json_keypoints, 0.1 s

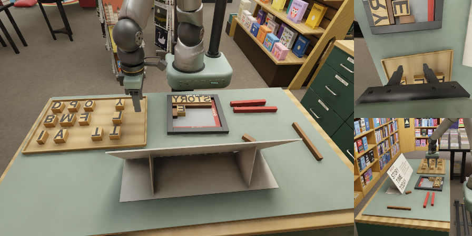R 387 -225 83, 0 0 -100, 100 -5 0, 54. Camera 896 -152 498, -71 8 -70, 10 100 2
{"arm": {"points": [386.6, -225.2, 203.0, 349.6, -222.6, 83.0, 423.4, -226.6, 83.0]}}

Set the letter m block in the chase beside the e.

{"arm": {"points": [390.8, -287.2, 202.0, 354.0, -285.1, 81.9, 427.8, -289.2, 82.0]}}
